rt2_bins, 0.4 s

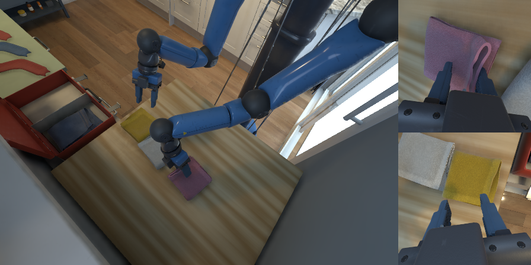R 492 -256 891, 37 17 -91, 41 -91 0, 50. L 574 28 800, 0 44 -90, -6 -89 -44, 40. Base. Camera 731 136 1483, -42 -22 -88, -65 75 12

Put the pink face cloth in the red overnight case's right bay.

0 128 128 128 128 128 128 120 127 118 129 78 129 128 106 128 128 128
